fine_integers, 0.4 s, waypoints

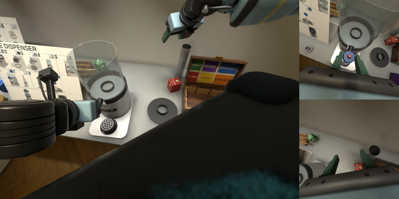R 535 -350 280, 58 -6 -81, -11 -99 -1, 65. L 416 39 216, 56 -28 -78, -44 -90 0, 35. Base. Camera 154 -34 544, 49 -27 -83, -48 -88 0
53521,-35036,28029,29587,-1739,9522,6494,41630,3948,21627,27539,-6364,9740,3499,0,0,0

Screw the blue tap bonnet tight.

53554,-35047,28034,29583,-1739,9518,6494,41631,4068,21401,23533,-12958,8270,2935,1,3,-1
